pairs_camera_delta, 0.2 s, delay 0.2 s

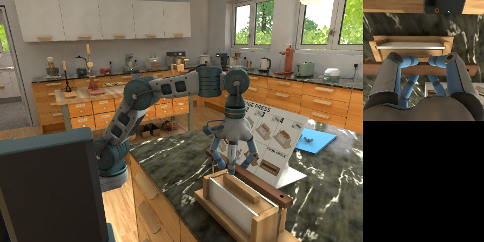R 158 136 753, 2 95 32, 28 -31 91, 41, tips 0 -29 157, 29 0 157, 0 31 156, -31 0 156. Base. Camera 553, -3 -95 -32

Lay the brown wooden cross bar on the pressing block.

position x=+0 y=+9 z=+2 rotation rx=-0.1 ry=+0.1 rz=-0.1 grip=-15 thumb thumb_x=+0 thumb_y=+19 thumb_z=-8 index index_x=-30 index_y=-6 index_z=-16 middle middle_x=-1 middle_y=-28 middle_z=-15 ring ring_x=+32 ring_y=-6 ring_z=-18 | base forward=+0 left=+0 turn_left=+0.0
